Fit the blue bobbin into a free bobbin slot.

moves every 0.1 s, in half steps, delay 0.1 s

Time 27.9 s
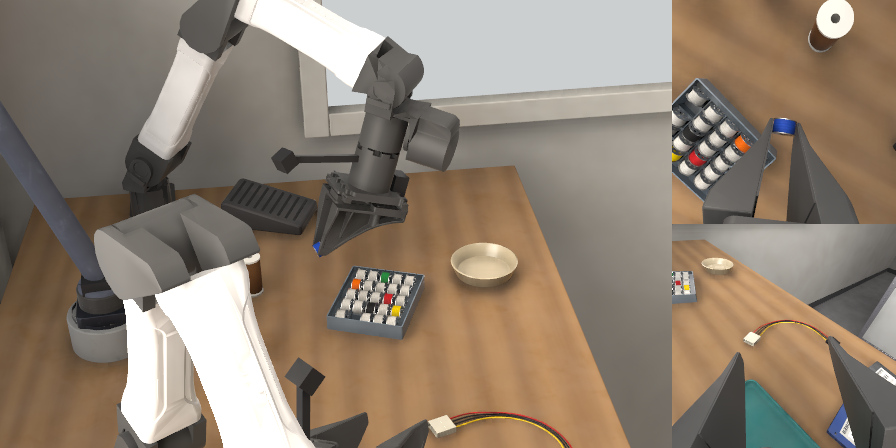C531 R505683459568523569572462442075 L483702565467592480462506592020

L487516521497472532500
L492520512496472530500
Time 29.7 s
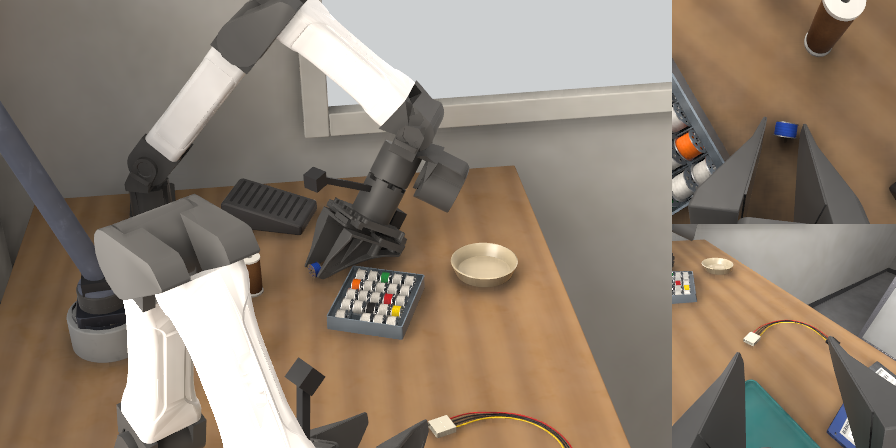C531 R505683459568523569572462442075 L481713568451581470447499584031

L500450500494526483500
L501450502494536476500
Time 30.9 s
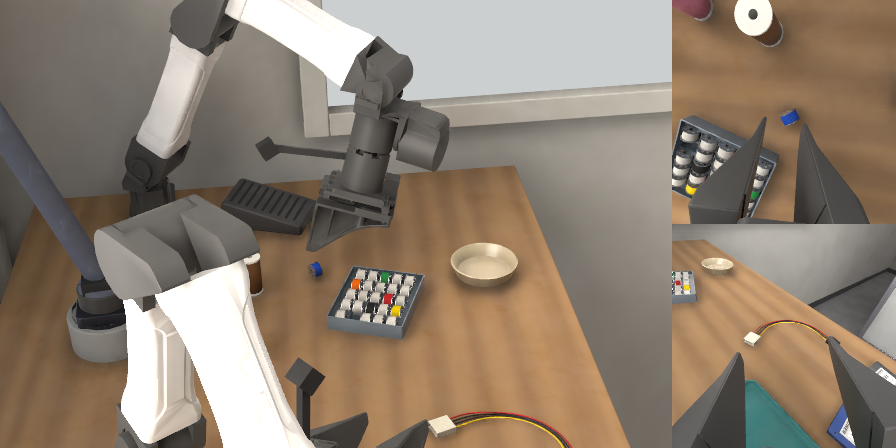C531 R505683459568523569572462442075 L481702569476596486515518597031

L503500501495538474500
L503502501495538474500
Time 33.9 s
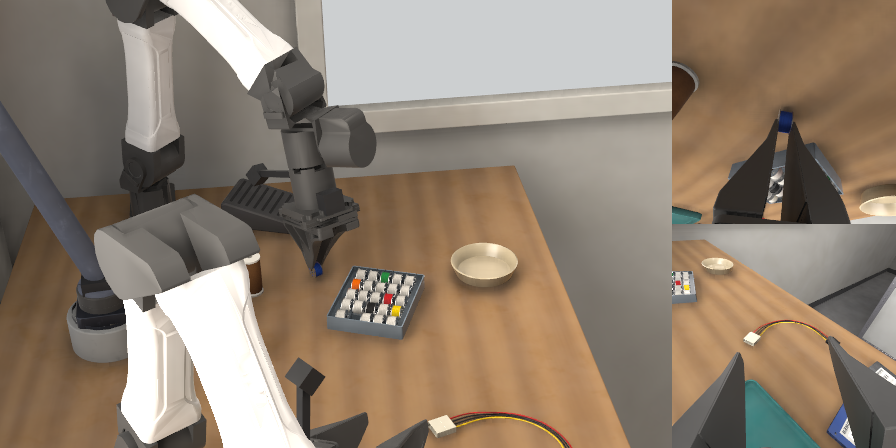C531 R505683459568523569572462442075 L482711569514597478584500555011

hold
L504472494500512500500
L506444484500524500500
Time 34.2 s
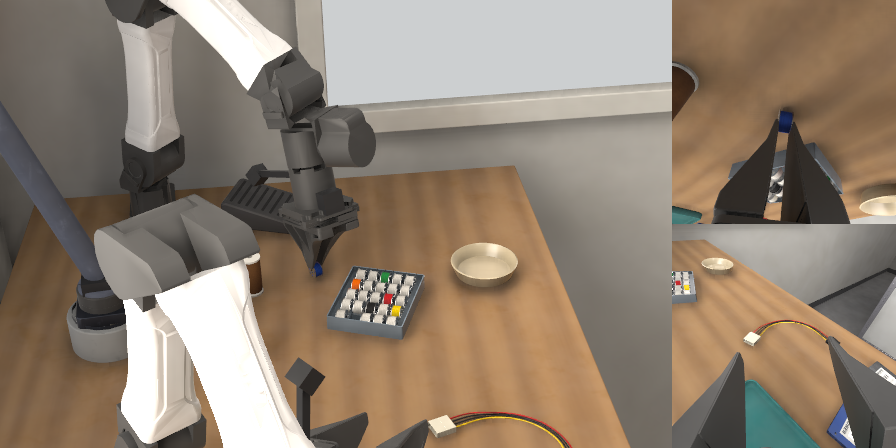C531 R505683459568523569572462442075 L482711569514597478584500554011

L514442467499532498500
L516460453500536500500
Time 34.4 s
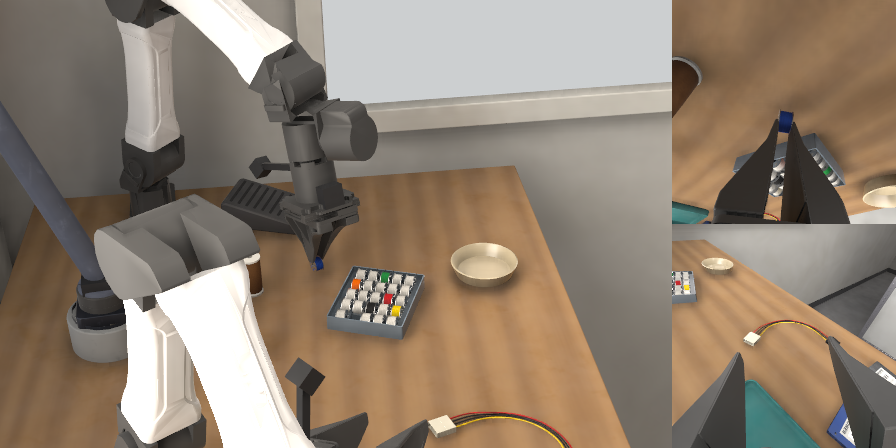C531 R505683459568523569572462442075 L483705567512597477588500547011

L520476441500538500500
L522484437500540500500
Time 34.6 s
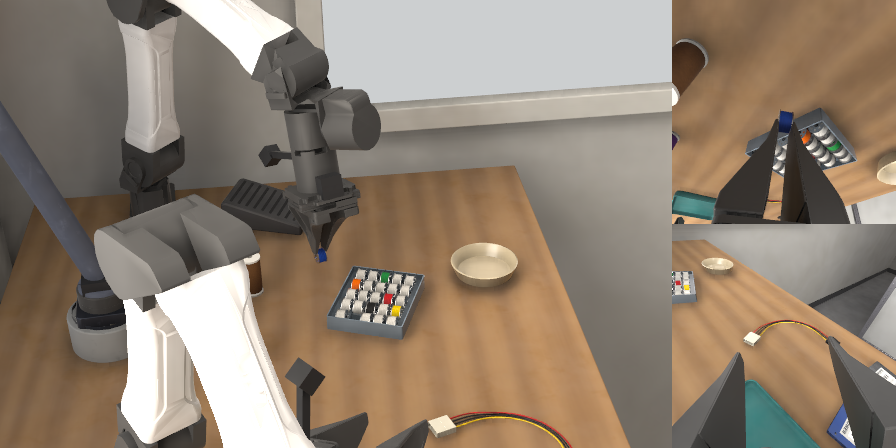C531 R505683459568523569572462442075 L485702562510597476593500536011

L525490438500540500500
L526496440501540502500
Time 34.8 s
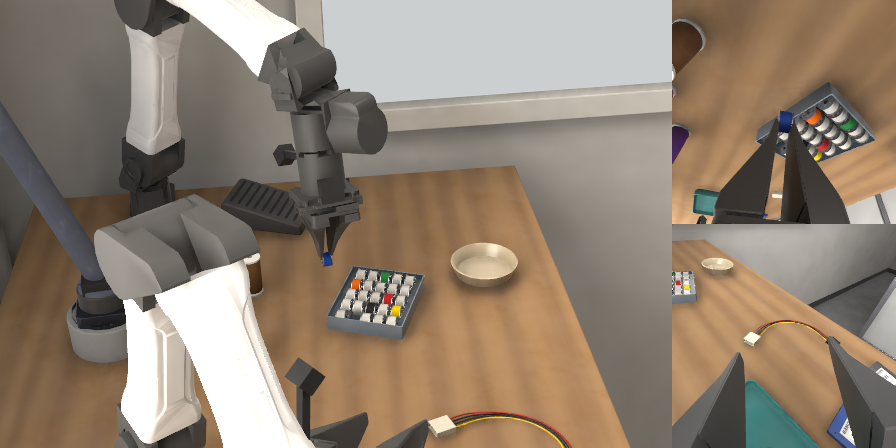C531 R505683459568523569572462442075 L487700557507597475597499524011

L526502440501540502500
L524506441501540502500
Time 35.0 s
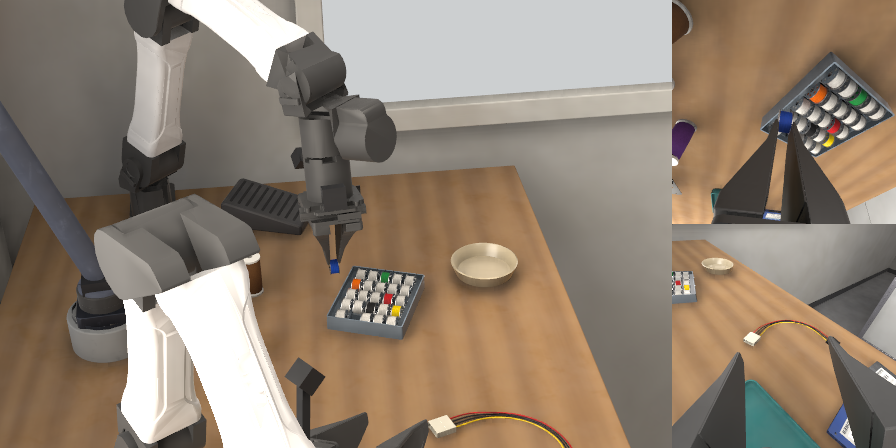C531 R505683459568523569572462442075 L490700551504597475599499512011

L521506445501540502500
L517506449501540502500
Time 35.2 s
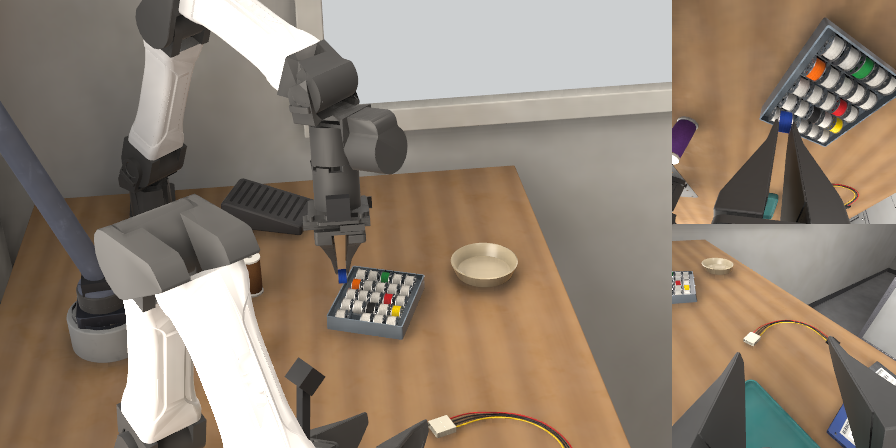C531 R505683459568523569572462442075 L492701545500597474600499499011

L513510461498540501500
L507514477498538501500
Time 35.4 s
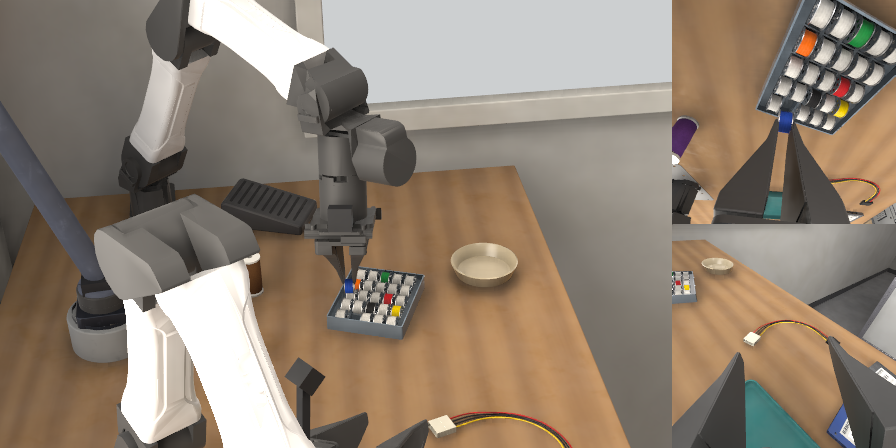C531 R505683459568523569572462442075 L494701541497597475599499486011

L501512488501526502500
L500506496501512502500
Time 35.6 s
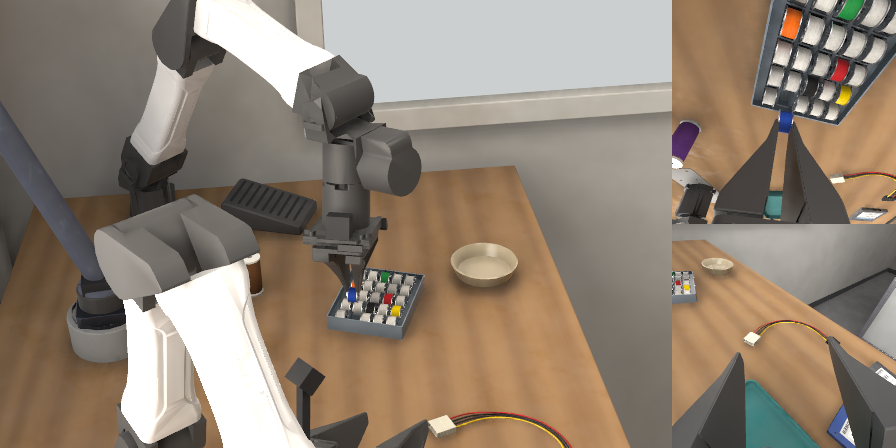C531 R505683459568523569572462442075 L495702539494597475597499475011

hold
hold
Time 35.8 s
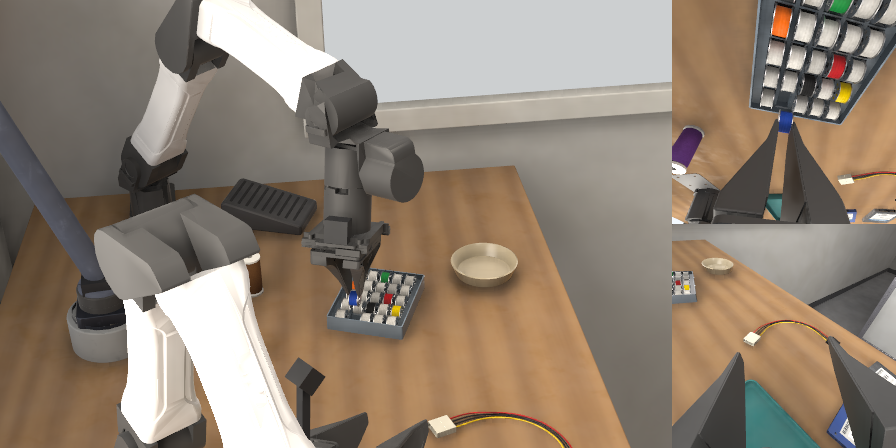C531 R505683459568523569572462442075 L495703539493597475596500473011

L497512497
L497520497500504500500
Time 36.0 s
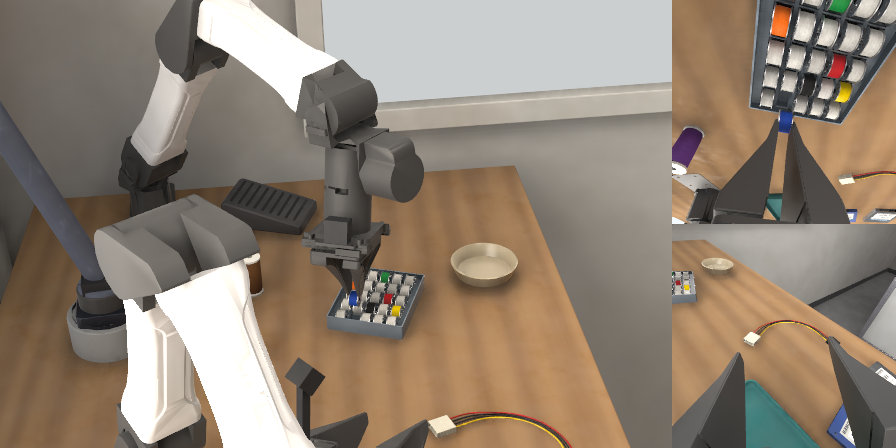C531 R505683459568523569572462442075 L495703539493597475596500473011

L497522497
L498518496
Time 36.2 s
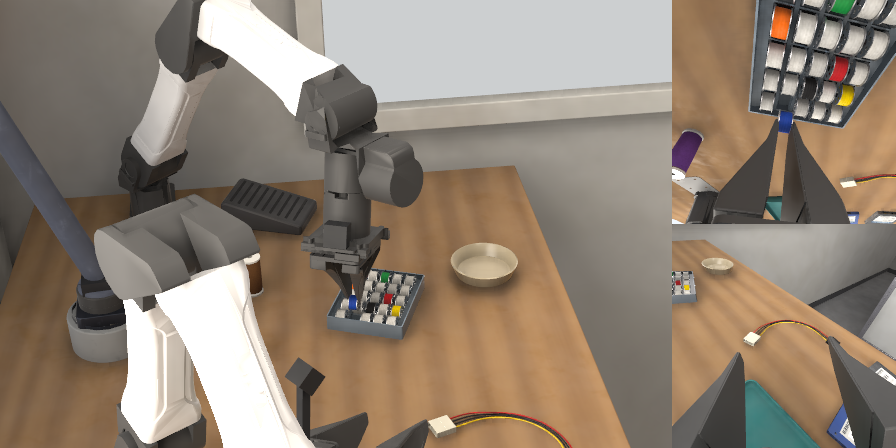C531 R505683459568523569572462442075 L494705539493597476596500472011

L499514498
L500510500
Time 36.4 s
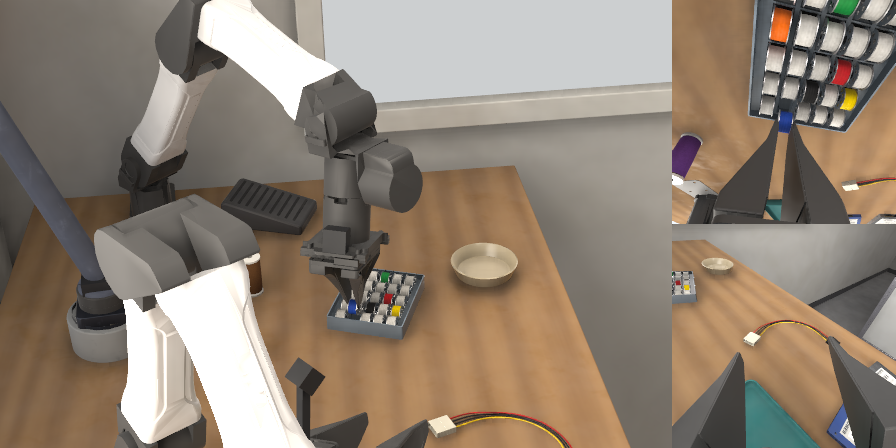C531 R505683459568523569572462442075 L494706539493597476596500472011

L500508500
hold
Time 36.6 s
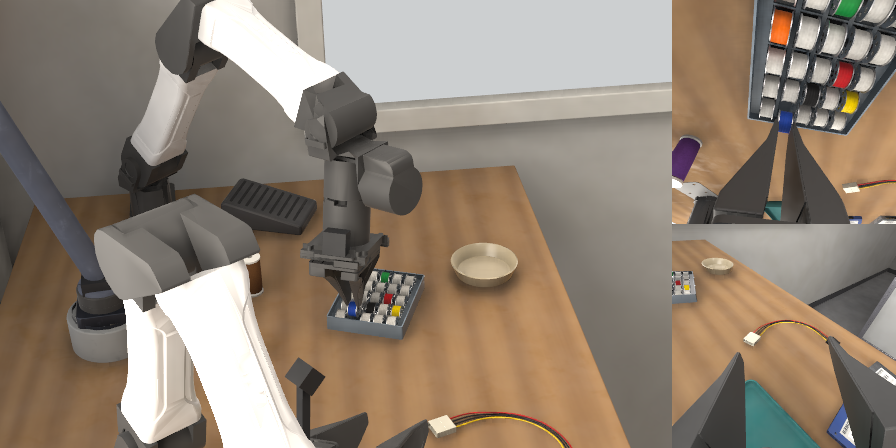C531 R505683459568523569572462442075 L494707539493597476596500472011

hold
L499508498
L499514498
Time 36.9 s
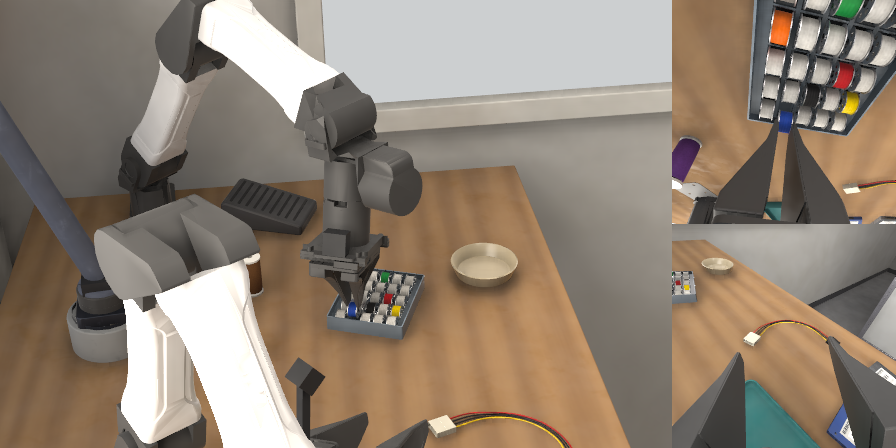C531 R505683459568523569572462442075 L494707539493597476596500472011

L502516499
L502514499
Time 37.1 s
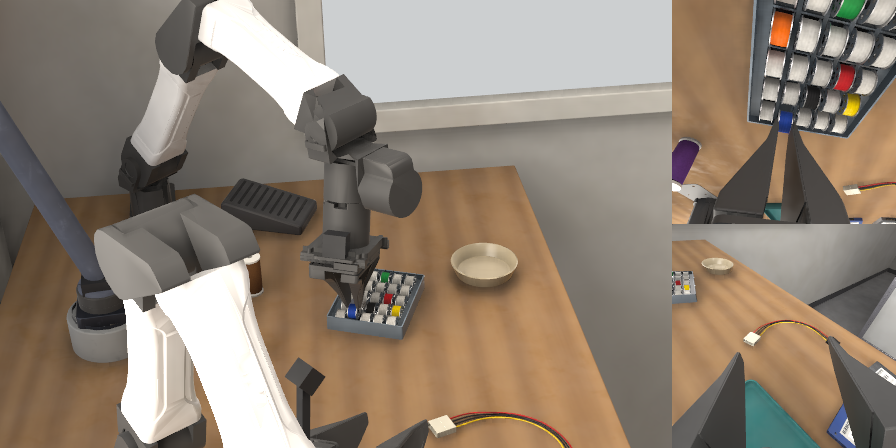C531 R505683459568523569572462442075 L494708539493597476596500472011

L501516497
L499516498
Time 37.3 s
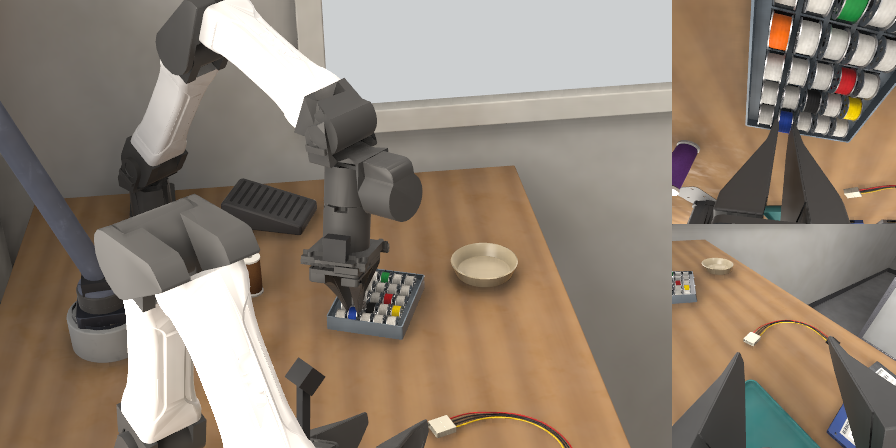C531 R505683459568523569572462442075 L494709539493597476596500472011

L499512498
hold
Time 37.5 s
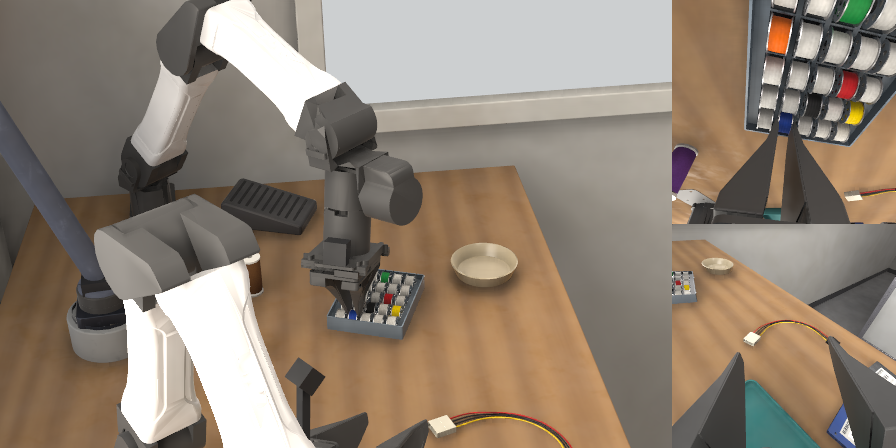C531 R505683459568523569572462442075 L494710539493597476596500472011

hold
L501506497498502501503
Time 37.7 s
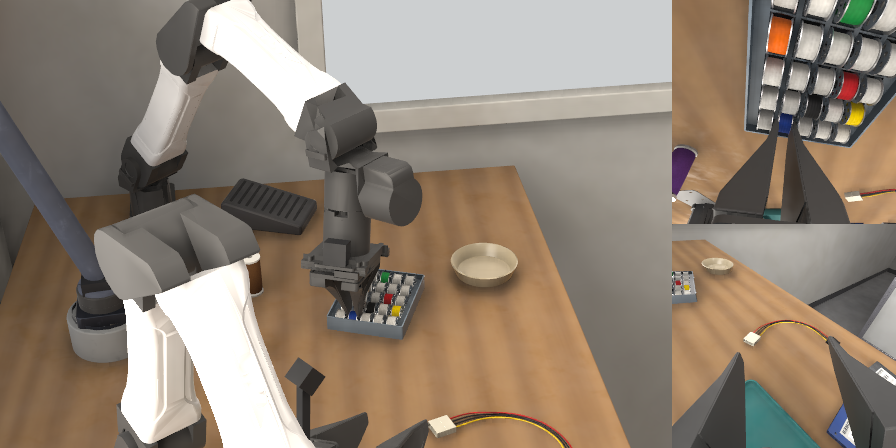C531 R505683459568523569572462442075 L494710539493597476596500472013

L501504497
hold
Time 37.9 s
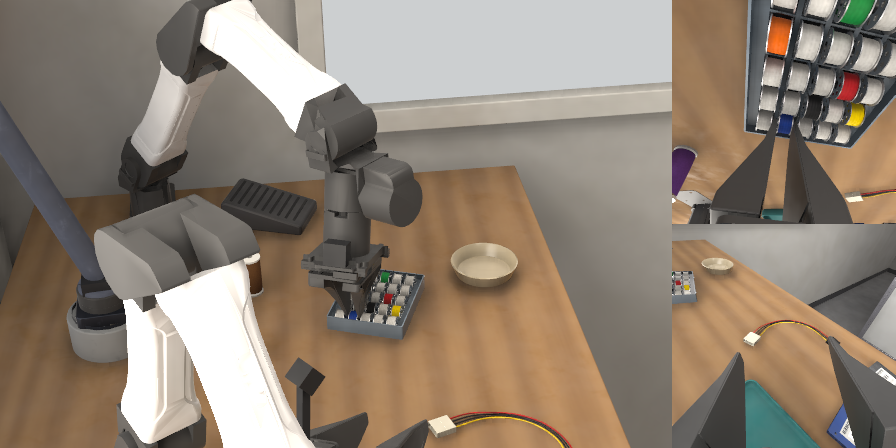C531 R505683459568523569572462442075 L494711539493597475596500471014

L501500497500500500500
L499484498
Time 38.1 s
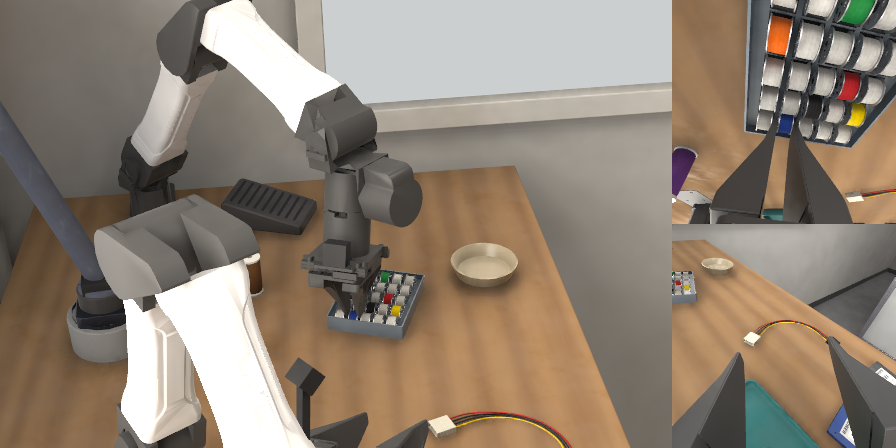C531 R505683459568523569572462442075 L494711539493597475596500471014

L497462499
L493434503
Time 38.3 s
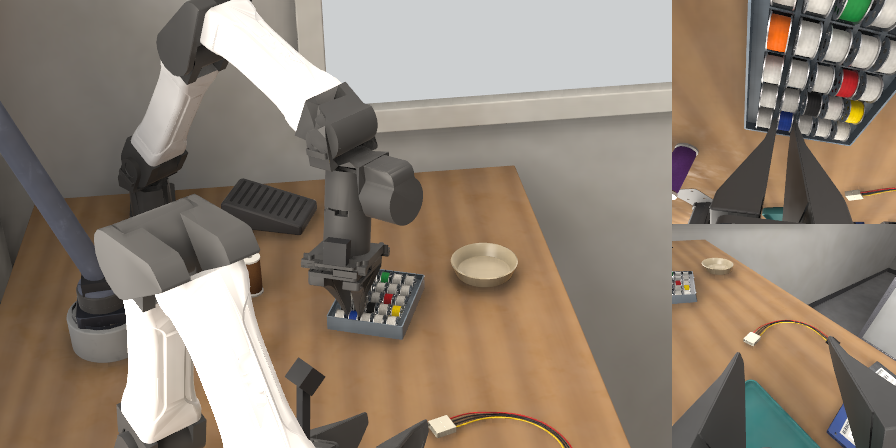C531 R505683459568523569572462442075 L494706539493597475596500471014

L486412508
L479406516
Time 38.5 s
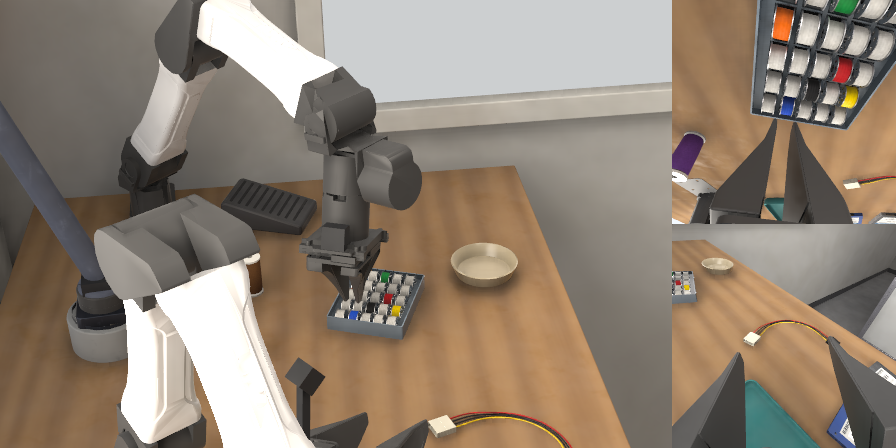C531 R505683459568523569572462442075 L493700539493597475596500471014

L473416523500500500540
L477434521500500500540
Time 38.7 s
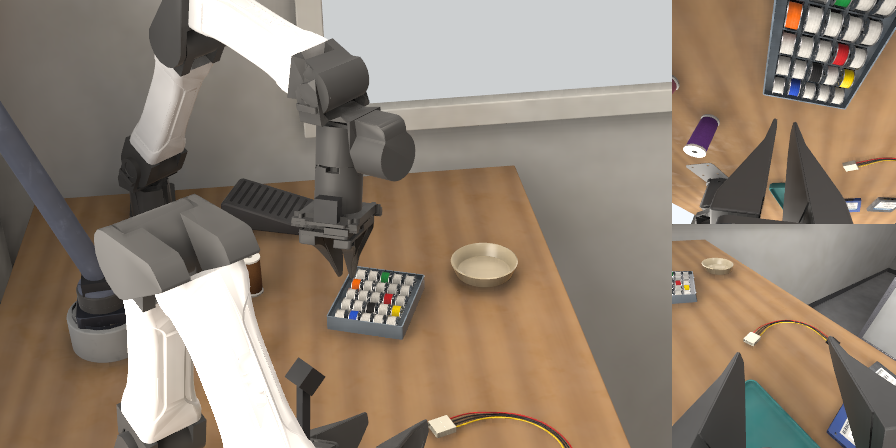C531 R505683459568523569572462442075 L491692541493597475596500471025

L483454516500500500540
L491474509500500500529
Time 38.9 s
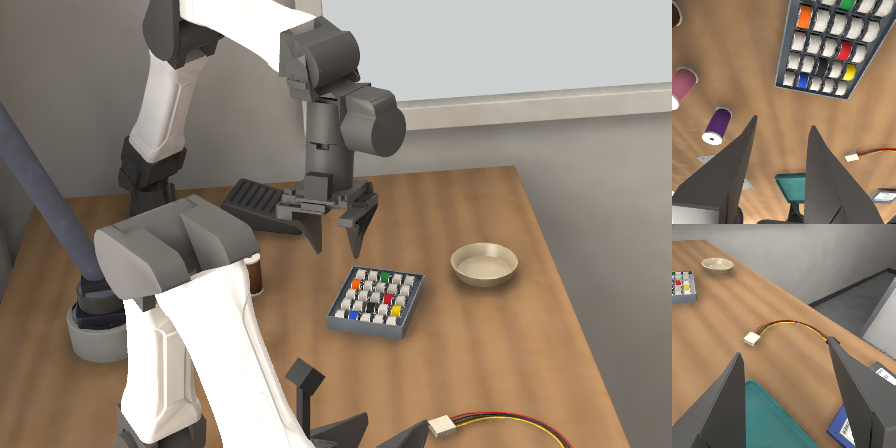C531 R505683459568523569572462442075 L490688543493597475596500471064

hold
hold
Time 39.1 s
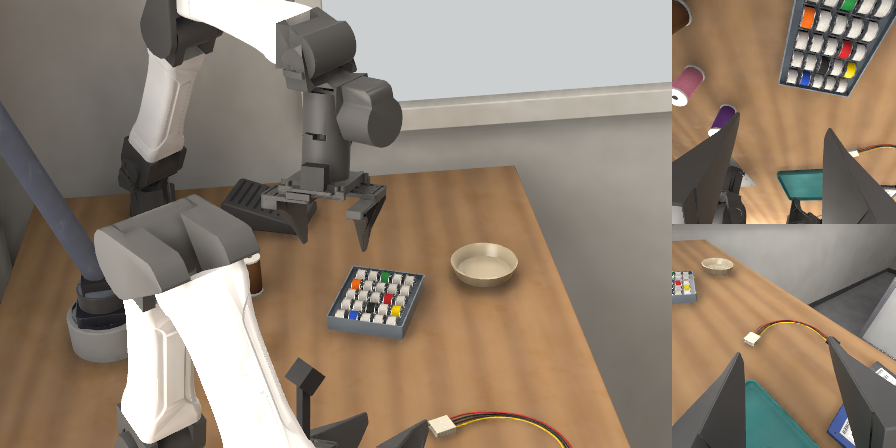C531 R505683459568523569572462442075 L489687543493597475596500471075

hold
hold
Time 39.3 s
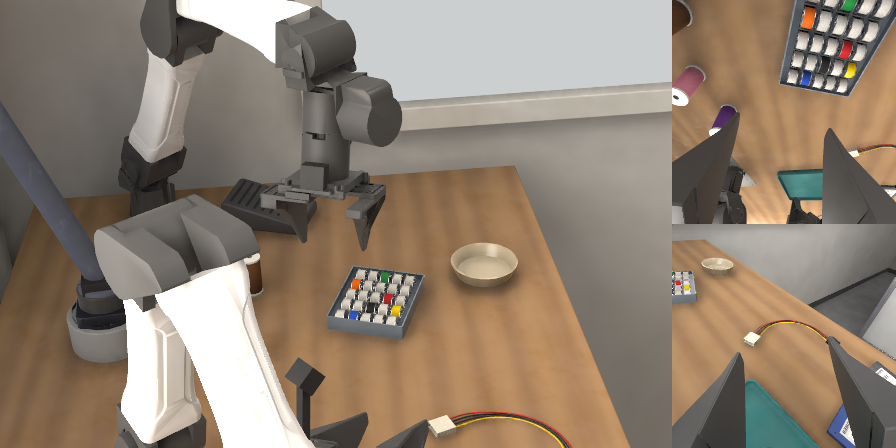C531 R505683459568523569572462442075 L489687543493597475596500471075

hold
hold
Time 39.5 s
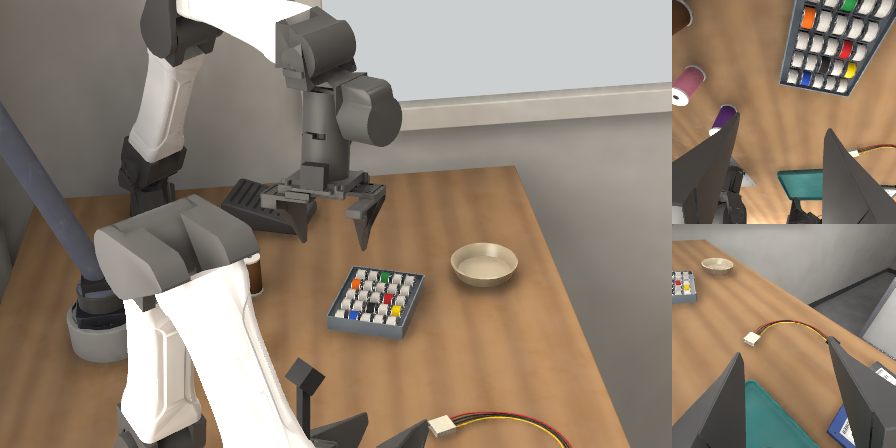C531 R505683459568523569572462442075 L489687543493597475596500471075

hold
hold
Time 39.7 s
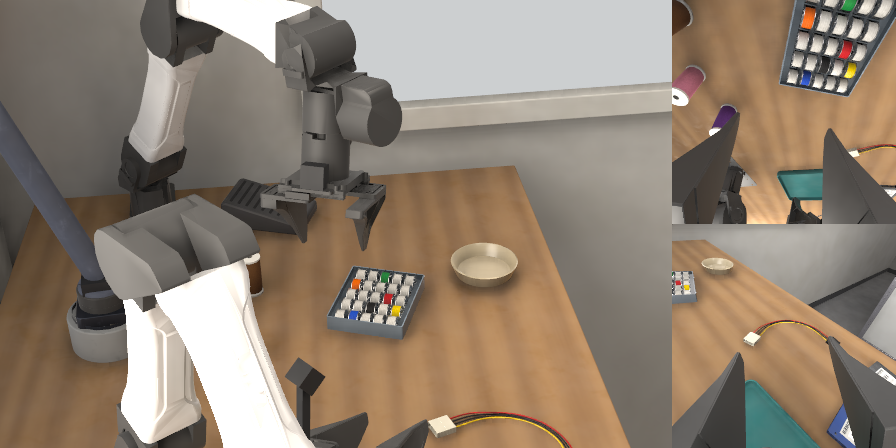C531 R505683459568523569572462442075 L489687543493597475596500471075

hold
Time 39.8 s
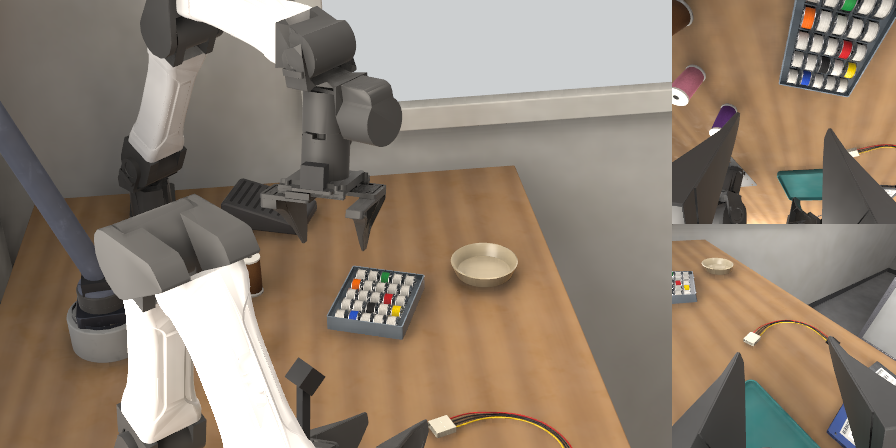C531 R505683459568523569572462442075 L489687543493597475596500471075

hold
hold
hold
hold
hold
hold
hold
hold
hold
hold
hold
hold
hold
hold
hold
hold
hold
hold
hold
hold
hold
hold
L498498501
done
